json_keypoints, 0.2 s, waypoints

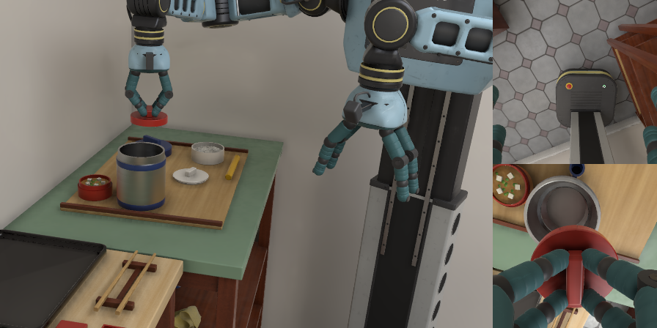R 380 -445 1101, -1 1 -100, -72 69 1, 7, tips 19 -11 130, 19 12 131, -19 11 131, -19 -12 131. L 473 83 1132, 0 0 -100, 0 -100 0, 112, tips 19 66 131, 19 -66 131, -19 -66 131, -19 66 131. Base. Camera 1209 368 1435, -77 -52 -36, -58 81 7
{"right": {"points": [381.1, -446.1, 1221.0, 389.5, -454.7, 1100.8, 370.2, -436.1, 1101.1], "thumb": [18.6, -10.9, 130.0], "index": [18.6, 12.1, 130.8], "middle": [-18.6, 11.1, 131.0], "ring": [-18.6, -11.9, 130.6]}, "left": {"points": [473.0, 83.0, 1251.7, 472.8, 17.3, 1131.6, 472.8, 149.0, 1131.8], "thumb": [18.6, 66.1, 131.0], "index": [18.6, -66.2, 131.0], "middle": [-18.6, -66.2, 131.0], "ring": [-18.6, 66.2, 131.0]}, "base": [0.0, 0.0, 0.000]}

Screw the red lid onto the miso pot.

{"right": {"points": [407.7, -519.3, 1216.9, 413.2, -527.6, 1096.9, 401.1, -511.7, 1096.9], "thumb": [18.6, 18.0, 112.1], "index": [18.6, -29.5, 98.0], "middle": [-18.6, -29.7, 97.9], "ring": [-18.6, 29.5, 97.6]}, "left": {"points": [472.7, 83.4, 1251.9, 472.6, 17.6, 1131.8, 472.6, 149.3, 1131.9]}}
